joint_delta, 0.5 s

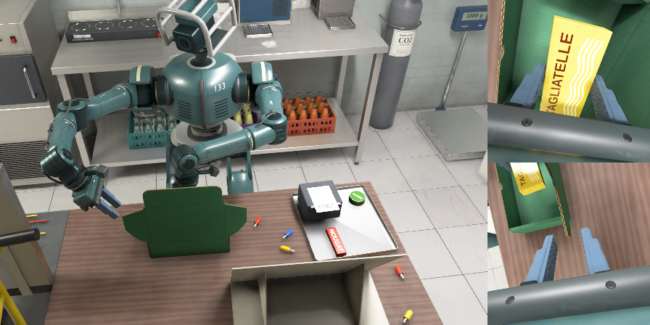R joints 106 35 -97 47 129 -94 -75, 594 -239 236, -2 52 -85, 100 2 -1, 32. L joints 97 2 -91 68 -86 91 -16, 510 -41 121, 5 2 -100, 99 15 5, 56. Torso joints 367. Base. Camera 1486 67 1132, -77 4 -64, 6 100 0

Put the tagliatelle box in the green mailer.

L492398501370495493402498 B500500500
